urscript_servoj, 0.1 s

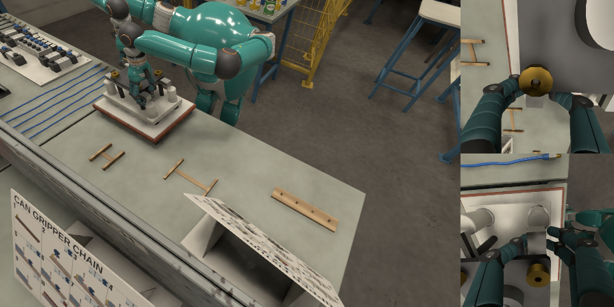R joints 124 93 -77 136 -63 91 80, 336 -236 161, -1 -1 -100, -99 16 1, 21, tips 0 -19 145, 12 23 147, -12 16 146. L joints 124 27 -70 79 -80 98 -109, 472 -80 159, 2 1 -100, -99 17 -2, 19, tips 0 16 145, 12 -15 147, -12 -25 146. Torso joints 412. Base. Camera 1027 452 765, -59 -18 -79, -39 92 8
servoj([2.1710, 1.6223, -1.3404, 2.3685, -1.1010, 1.5830, 1.3927]) # right
rq_move(212) # right
set_thumb([0.000, -0.019, 0.145]) # right
set_index([0.012, 0.023, 0.147]) # right
set_middle([-0.012, 0.016, 0.146]) # right
servoj([2.1717, 0.4710, -1.2272, 1.3808, -1.3898, 1.7113, -1.9035]) # left
rq_move(217) # left
set_thumb([0.000, 0.016, 0.145]) # left
set_index([0.012, -0.015, 0.147]) # left
set_middle([-0.012, -0.025, 0.146]) # left
set_torso([0.412])
set_base([0.000, 0.000, 0.0000])

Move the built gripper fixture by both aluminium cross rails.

servoj([2.1727, 1.6228, -1.3396, 2.3693, -1.0987, 1.5851, 1.3928]) # right
rq_move(168) # right
set_thumb([0.000, -0.032, 0.145]) # right
set_index([0.012, 0.033, 0.147]) # right
set_middle([-0.012, 0.030, 0.146]) # right
servoj([2.1720, 0.4713, -1.2268, 1.3806, -1.3880, 1.7131, -1.9034]) # left
rq_move(167) # left
set_thumb([0.000, 0.030, 0.145]) # left
set_index([0.012, -0.032, 0.146]) # left
set_middle([-0.012, -0.037, 0.146]) # left
set_base([0.000, 0.000, 0.0001])
